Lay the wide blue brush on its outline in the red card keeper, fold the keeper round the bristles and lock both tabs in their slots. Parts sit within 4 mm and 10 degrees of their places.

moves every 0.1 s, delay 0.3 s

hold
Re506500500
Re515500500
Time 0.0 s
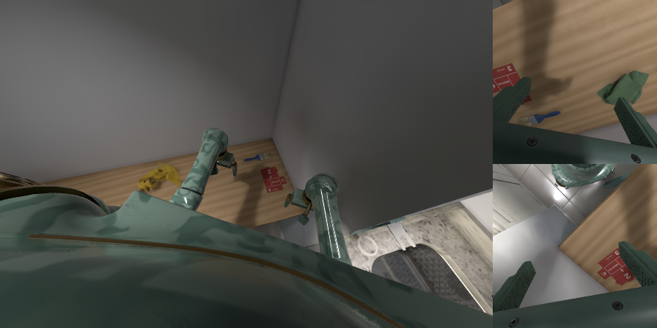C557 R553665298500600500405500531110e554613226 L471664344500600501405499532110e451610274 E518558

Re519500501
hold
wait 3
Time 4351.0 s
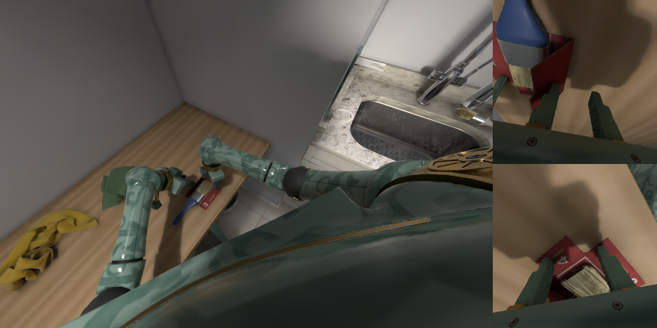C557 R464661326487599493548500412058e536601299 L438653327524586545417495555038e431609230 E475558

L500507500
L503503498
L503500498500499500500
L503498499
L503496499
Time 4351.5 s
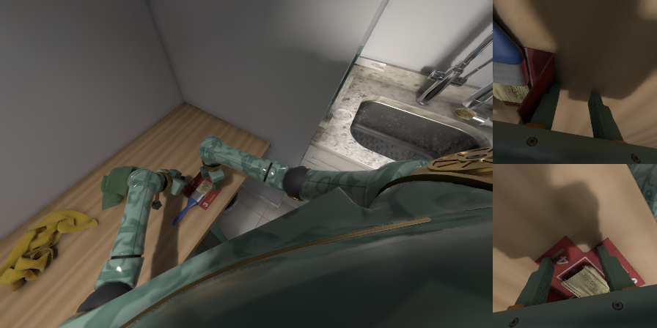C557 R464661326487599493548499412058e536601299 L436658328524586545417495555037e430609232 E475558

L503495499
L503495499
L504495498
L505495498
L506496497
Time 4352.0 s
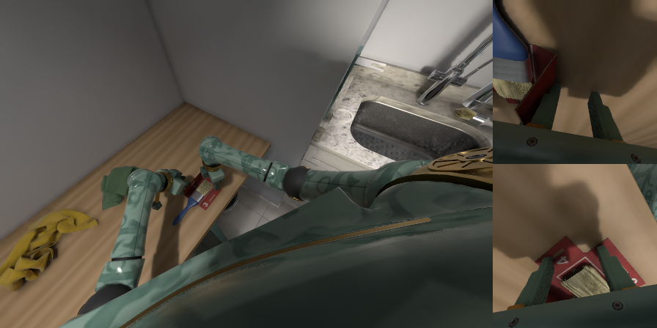C557 R464661326488599493548499412058e536601299 L436656328523586545416494554037e430609231 E475558

L507496496
L508497495
L508497496
L506496497499500498500
L503494499498500497500
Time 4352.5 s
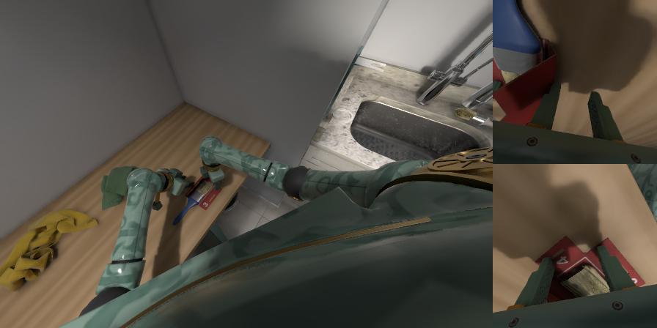C557 R464661326488599493548499412058e536601299 L439653326524586545416495554037e431610229 E475558

L504491498
L508490497
L514494495
L518498494
L519503494e513503494
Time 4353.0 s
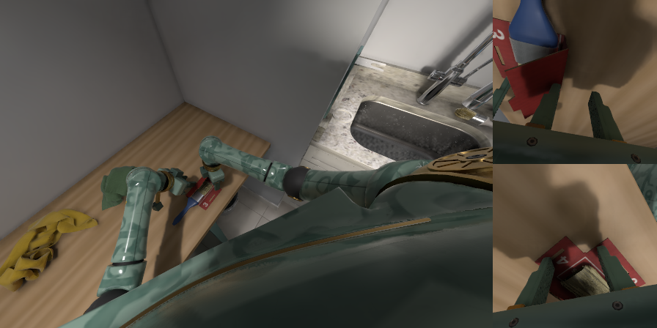C557 R464661326487599493548499412058e536601299 L442650324526586544416498554038e432610229 E475558

L517505495e513502495
L511504497
hold
hold
hold
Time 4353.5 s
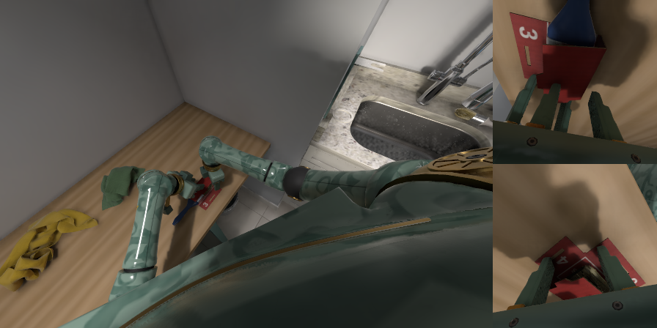C557 R464661326487599493548500412058e535601299 L451651321526586544416498554038e438611226 E475558

hold
L501503500499500498500
L502505499498500497500
L501507499
L500507499
L502505498
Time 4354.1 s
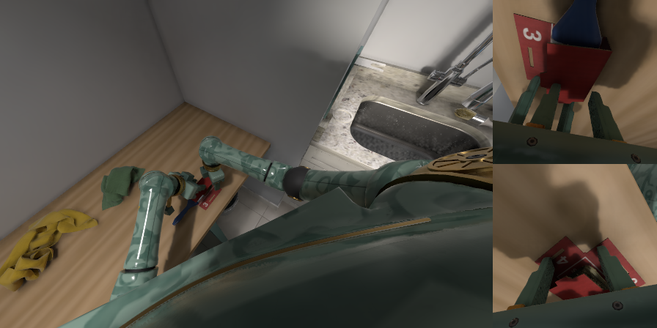C557 R464661326487599493548499412058e536601299 L451652321528586542416501554038e438611226 E475558

L505502497
R500500500
R502495500500499500500 L502502499
R511494499500487499500
R522495497500475499500
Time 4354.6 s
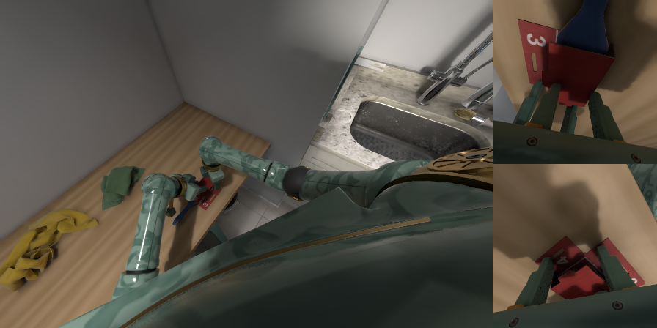C557 R464661326488599493548499412058e536601298 L452653320528586543416500554038e438612225 E475558

R529497494499469499500
R533498489498470498500
R532499479499481499500
R526501469
R509502466
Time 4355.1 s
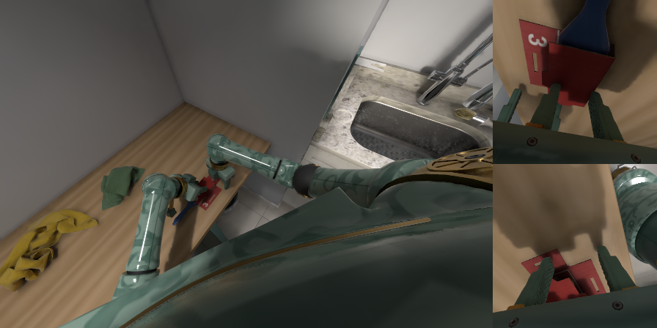C557 R476658323494599487580497440058e546602301 L453653320528586542416500554038e439612224 E475558

R493502470499500499500
R490501483
R496500495
hold
R500500500
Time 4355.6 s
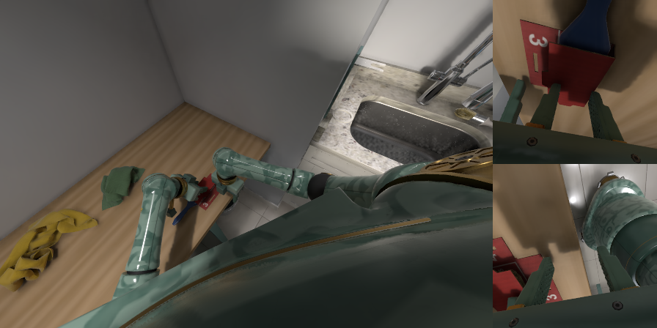C557 R481659309495599487584497445058e552605295 L453653320528586542416501554038e439612225 E475558

hold
hold
R500504500 L499504501499500499500
R500508500 L497506501498500498500
R498506502 L498506501498500498500
R495501504
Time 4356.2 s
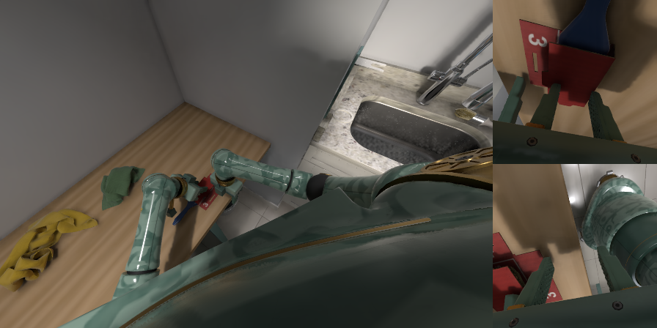C557 R480659309495599486583497445058e552605295 L453653320528586542416501554038e438611225 E475558

R496498503
R498496502
R497493502500499501500
R496490502
R495490503
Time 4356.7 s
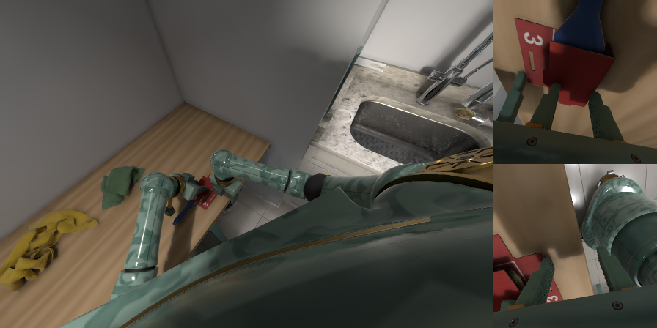C557 R479661310495599486584496445057e550605296 L451653321529586542416502554038e438611226 E475558

R495493502
R500498499
R505503496
R506508496498500501500
R503510498497500502500
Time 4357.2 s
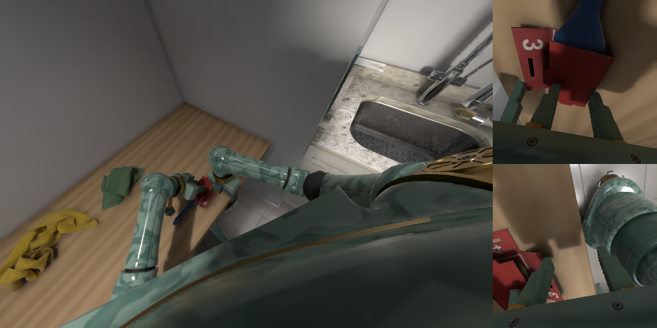C557 R478657310495599486584496446057e550604297 L451653321529586542416502554038e438611226 E475558

R498507501
R495502502500500500500
R496497502500500500500
R497493501499500501500
R496491501498500502500e498500500
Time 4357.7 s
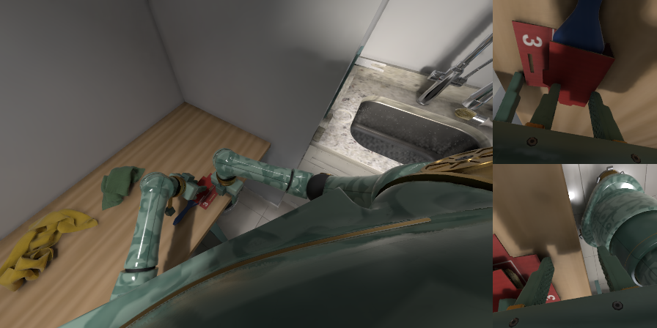C557 R479661309493598483584497446058e551605296 L451653321529586542416502554038e438611226 E475558

R495490502498500502500e497500500
R493490502498500501500 L501504499
R492491503 L501503499
R492493504499500501500 L501502499499501500500
R492496504 L502501499500501501500
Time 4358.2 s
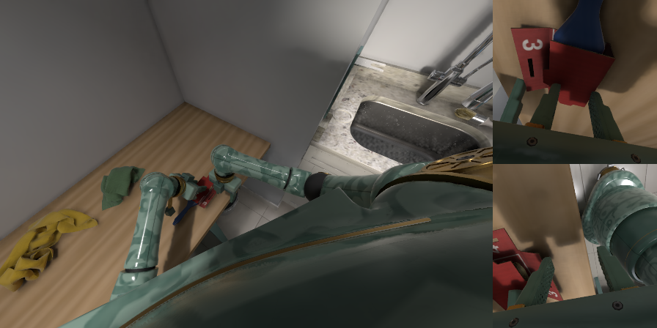C557 R478657310492598481584497446057e550604297 L451653321529586542416502554038e438611226 E475558

R493498503
R495500503 L501501499500500500500
R496501503
R497501503 L500502499500500500500
R497501502 L500502499500500501500
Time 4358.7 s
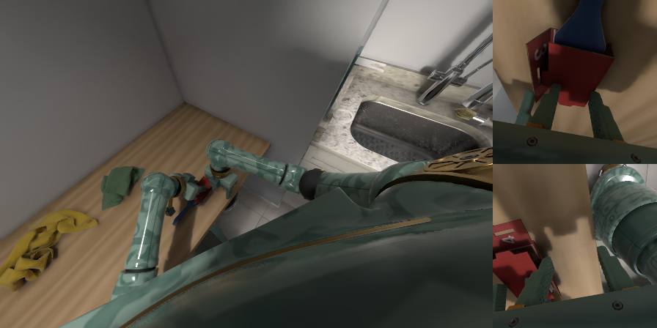C557 R474654312491598480584497446057e546603298 L452653321528586542416501555038e438611225 E475558

R497502502
L500502499500500501500
R498501501
hold
R501500499500501500500
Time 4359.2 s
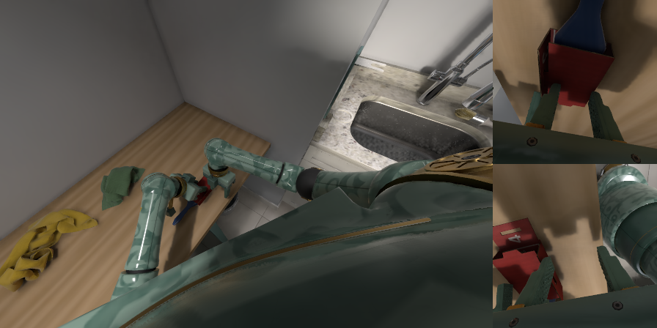C557 R472655313491598480584497446057e545603298 L452653320527586543416499555038e438611225 E475558

R508500498501505500500
R514499499501511499500 L500504499
R512499510502524498500 L501505499500500500500
R508500522504536497500 L501506499
R505501529503542496500e501503496
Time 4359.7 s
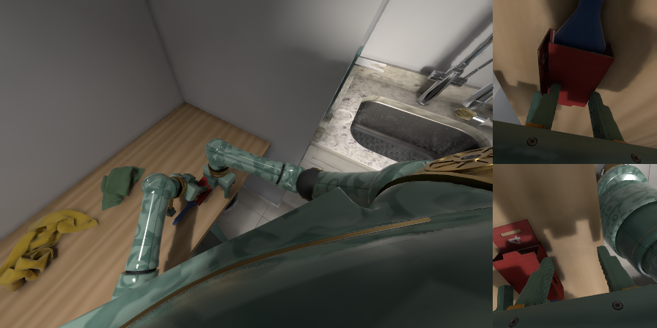C557 R474655313490598481582497443057e546603298 L452653320527586543416499555038e438611225 E475558

R503502530502544496500e495503495 L501506499499500500500
R501502529502544495500 L501506499
R498501530502543494500
R495502531501543493500
R493503530501542493500
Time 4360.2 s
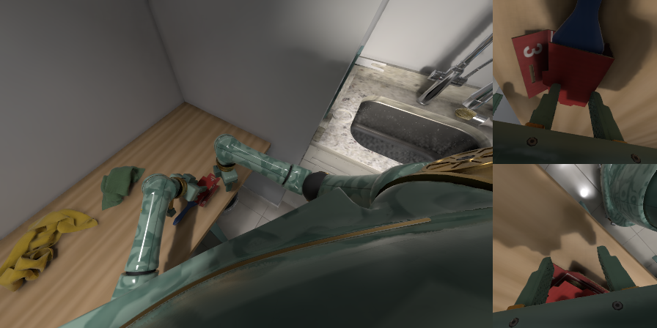C557 R478655324488599493530497405058e549605296 L452653321526586544416497554038e438612224 E475558

R494507523501534494500
R496510516502524495500
R498507509502512498500
hold
R500500500500500500500
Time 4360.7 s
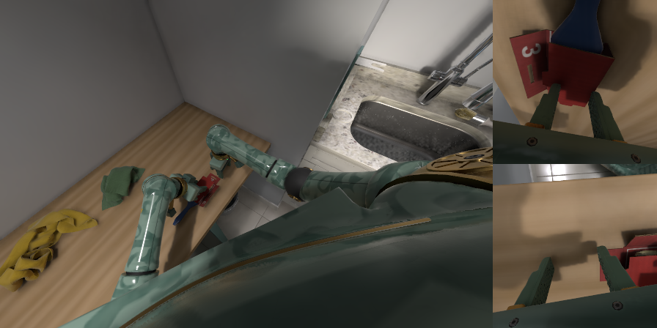C557 R475658340500600501451501413058e534600299 L452653321526586545416497554038e438612224 E475558

hold
hold
R503494494500490502500 L502505498498500499500
R506489487499479504500 L502504498497500498500
R510491479499468506500 L503503497497500497500
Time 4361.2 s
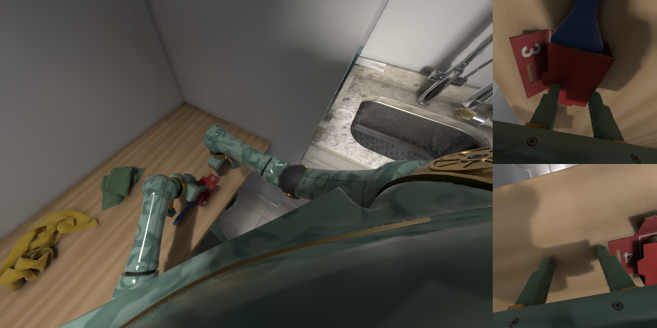C557 R475659342501600502445502416058e533600299 L452653321526586545416497554038e438612224 E475558

R513496473499459507500 L502503498497500497500
R514499470499454507500 L502503498
R512500470499453506500 L501503498498500498500
R509501472499453503500
R506502474498453501500
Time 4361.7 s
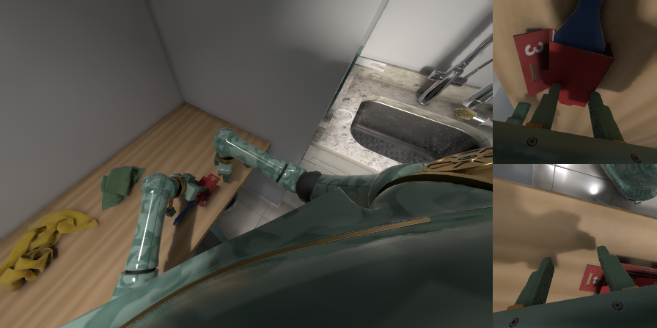C557 R480656330490599498506498400058e549605296 L452653321528586543416501554038e438611225 E475558

R502503474497455501500
R499503473497459501500
R492503475497474501500e492501497
R486503480497490501500e488503493
R486500490497498502500
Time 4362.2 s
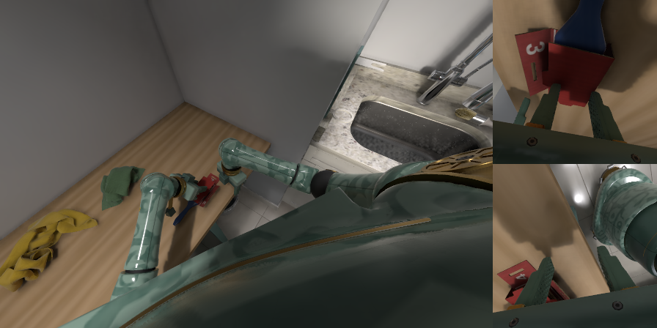C557 R483657315492599486579497439058e555604298 L452653320529586542416502554038e438611225 E475558

R491496499
R493493503498501501500
R493493504
R493494505 L501503499
R494496504 L501502499
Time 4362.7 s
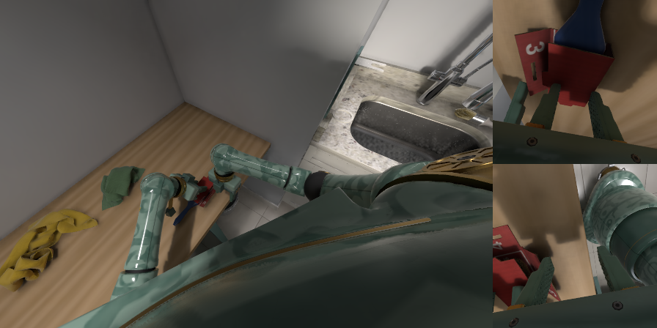C557 R478656310492598481585497447058e550604297 L452653320529586542416502554038e438611225 E475558

R496498503
R497500503 L501502499499500500500
R498500502
hold
hold
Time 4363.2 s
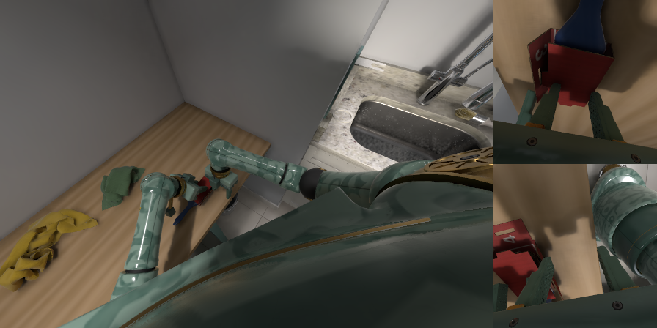C557 R474654312491598480584497446057e547603299 L452653320529586542416502554038e438611225 E475558

R499500501
R497500502
R497501502 L501502499500501501500
R497501501
R498501501
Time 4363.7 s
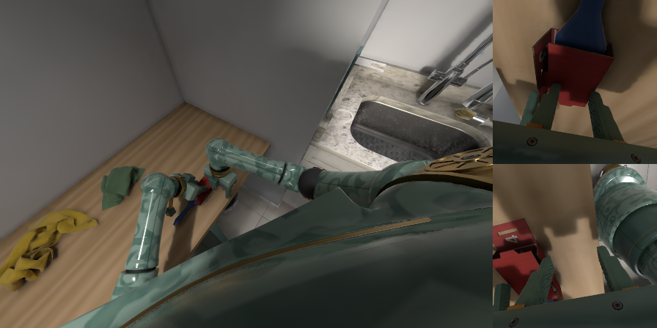C557 R474654313491598480584497446057e546603299 L452653320529586542416502554038e438611225 E475558

R498501501
R498502501
R498501501
hold
hold
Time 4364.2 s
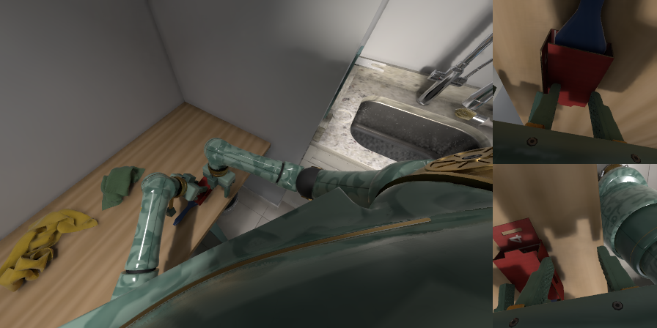C557 R472655313491598480584497446057e545603299 L452653320528586542416501555038e438611225 E475558

R507500499500504500500 L500501499499500500500
R514499499501511499500 L500502499
R513499509503524498500 L500502499499500501500
R508500522504537497500e507503495 L500503499
R505501528503543497500e501503495 L500505499
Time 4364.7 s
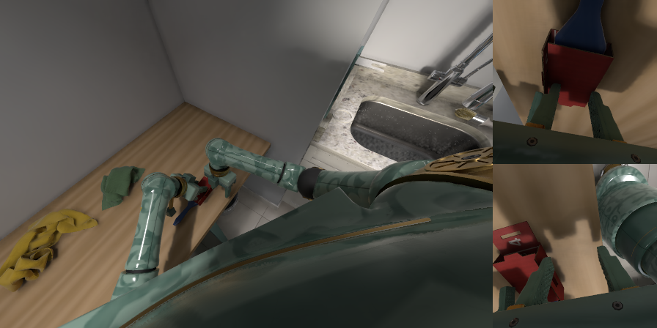C557 R475655313490598482580496440058e548603298 L452653320528586542416501555038e438611225 E475558

R503501530502543497500e496502496 L500506499
R500502530502543495500
R497502530501544494500
R495502530501543493500
R493503530501541492500
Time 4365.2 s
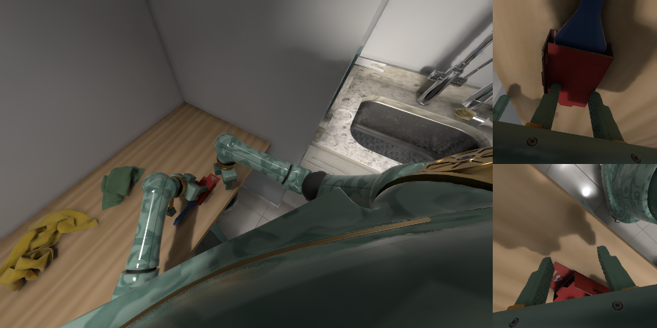C557 R478655326488599494523497403058e549604297 L452653321527586542416500555038e438611225 E475558

R493507524502534493500
R495510516502524496500
R498507509502513498500
hold
hold
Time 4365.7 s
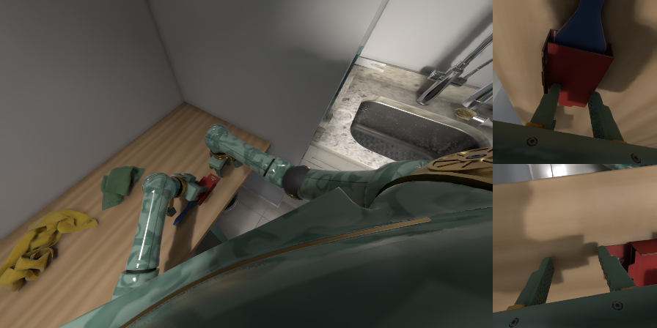C557 R475659341500600502449502414058e534600299 L452653320527586542416500555038e438611225 E475558

hold
R498505500499498500500
R496508499499497500500
R495505497
R495501496
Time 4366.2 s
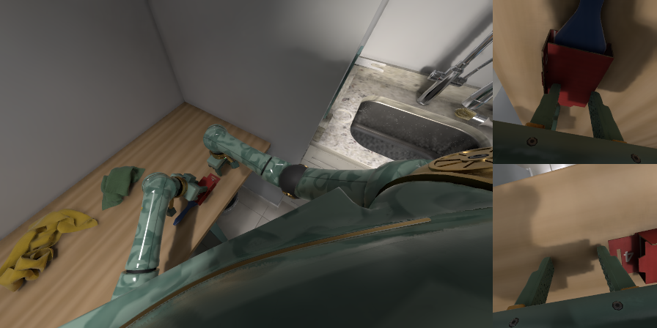C557 R475660342501600503446503416058e533600299 L452653320527586542416500555038e438611225 E475558

R496499496
R498496498
R498493497
R497492496
R496492496
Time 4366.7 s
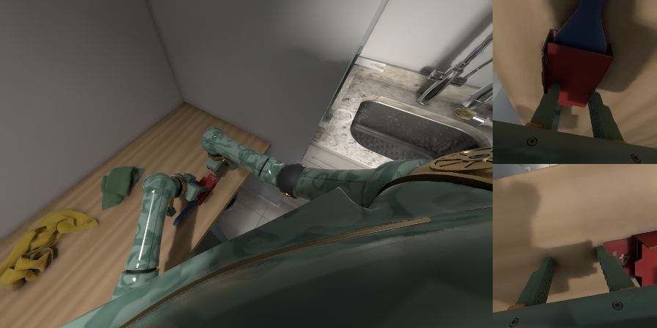C557 R473661341502600502448503415057e531599299 L452653320527587542416500555038e438611225 E475558

R497493496
R500498501
R503505506
R503509507
R502510504
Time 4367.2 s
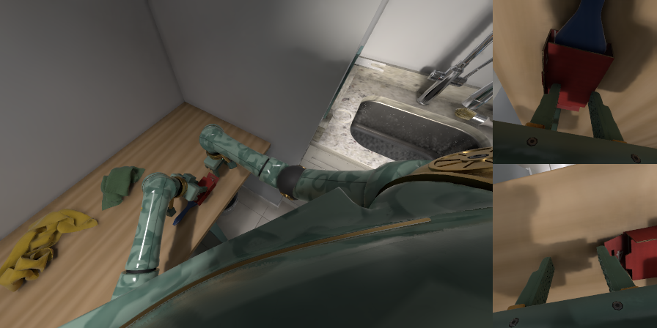C557 R473657340501600502448503415057e531600299 L452653320527586542416500555038e438611225 E475558

R499507499
R497503496
R497498496
R498494497
R498491497
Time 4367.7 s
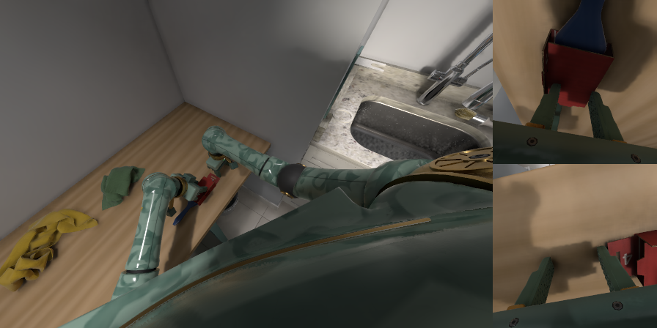C557 R473661341501600502448502415058e531599300 L452653320527586542416500555038e438611225 E475558

R497490496
R496490494
R496491493
R495495492
R494498491
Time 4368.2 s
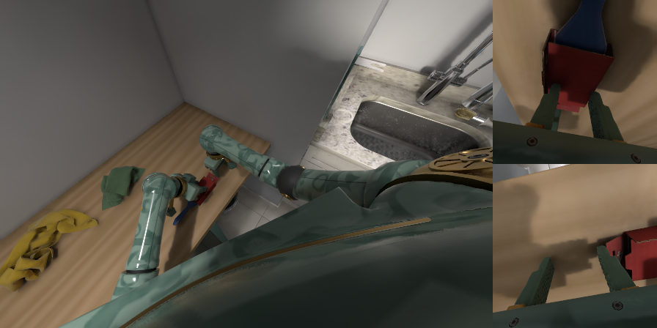C557 R472657339501600502448502415057e531600298 L452653320527586542416500555038e438611225 E475558

R494500491
R495500492
R497500495
hold
hold
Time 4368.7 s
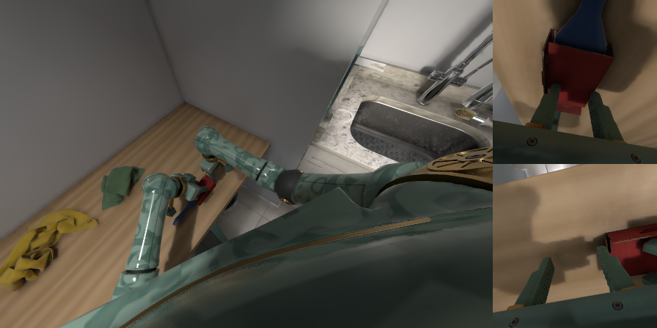C557 R469655335501600502448502415057e530601295 L452653320527586542416500555038e438611225 E475558

R502498503 L500500499
R504495507 L500494499499500500500
R506488510 L500486500
R506484510 L501482500
R504489506 L501488500
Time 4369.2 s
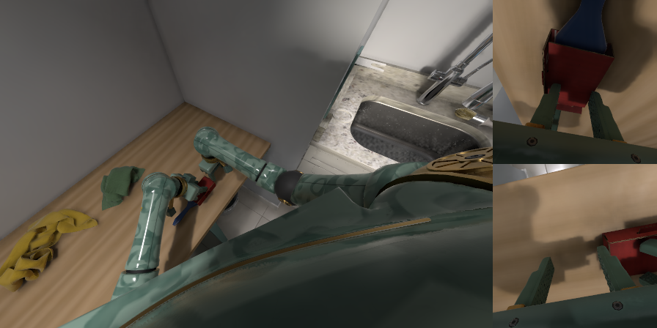C557 R470654335501600502448502415058e530601295 L452652320527587542416500555038e438611225 E475558

R502496502
hold
hold
hold
hold
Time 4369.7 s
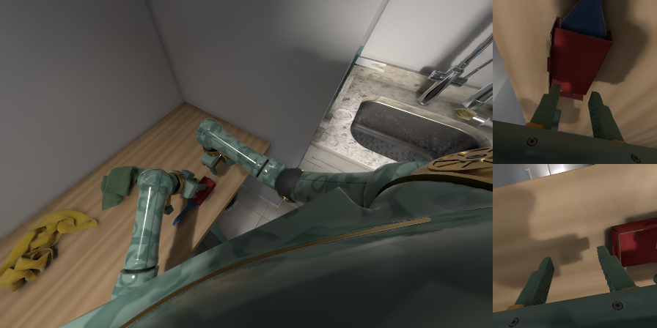C557 R471650338501600502448502415058e530600297 L452648320527587541416500555038e439611226 E475558

hold
L501499499
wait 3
R502490503500500500540 L495488493497500502540
R505479507500500500540 L489476484494500504540
R508467511500500500540 L483469474490500507540e506500504
R510461514500500500517 L479468467486500508532
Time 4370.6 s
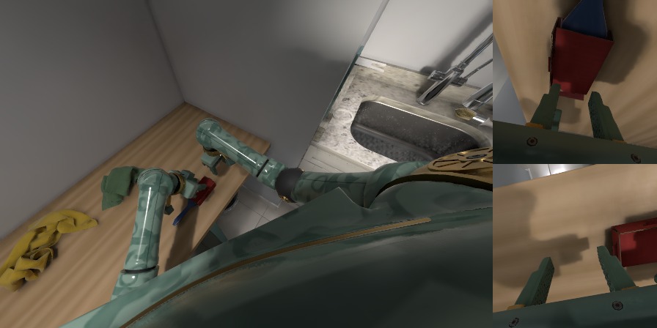C557 R472649338501600502448502415058e530600297 L452647319527587541416500555039e439611226 E475558

R508465513e493493506 L479472469487500508500
R506474510 L483479476490500507500
R503486505 L490489486493500504500
hold
hold
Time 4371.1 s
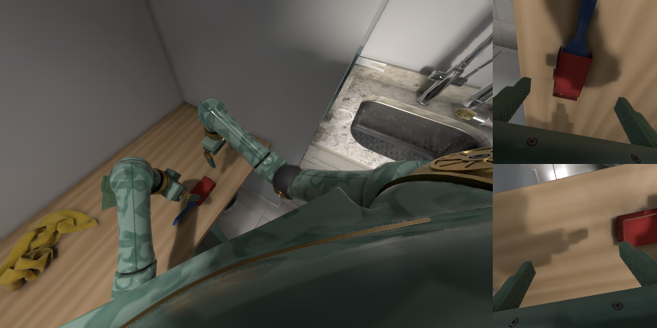C557 R475633344501600502448502415110e528598299 L444632306516595525416500554110e442611227 E475558

R500500500
L500499499
hold
hold
hold
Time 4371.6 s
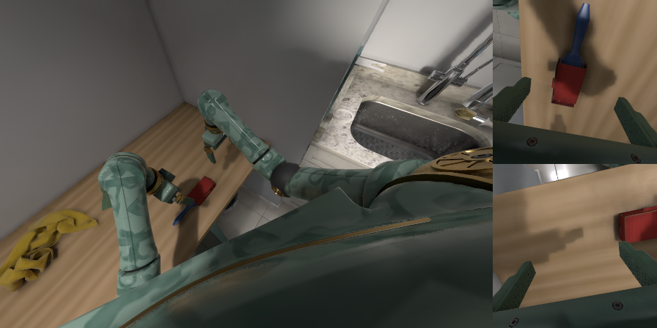C557 R476630346501600502448502415110e527597299 L441630303513597519416500554110e445610229 E475558

hold
hold
hold
hold
hold
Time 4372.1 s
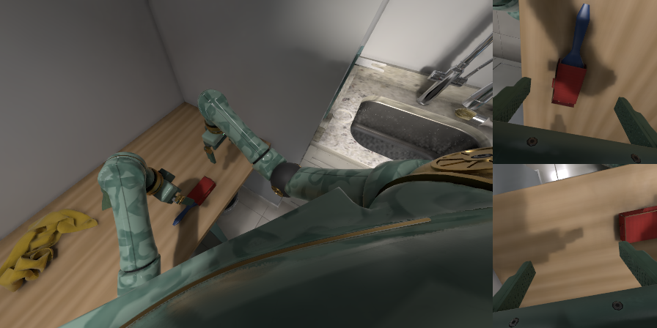C557 R476630346501600502448502415110e527597299 L441630303513597519416500554110e445610229 E475558

hold
hold
hold
hold
hold
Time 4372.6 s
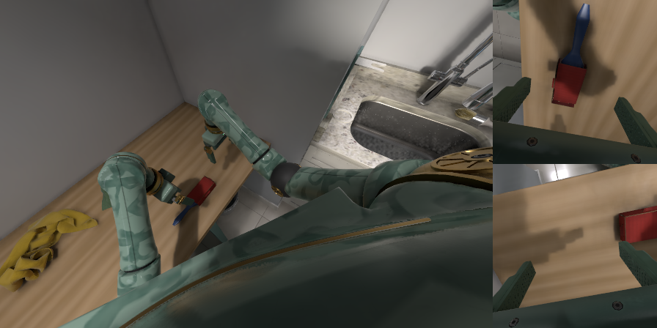C557 R476630346501600502448502415110e527597299 L441630303513597519416500554110e445610229 E475558

done
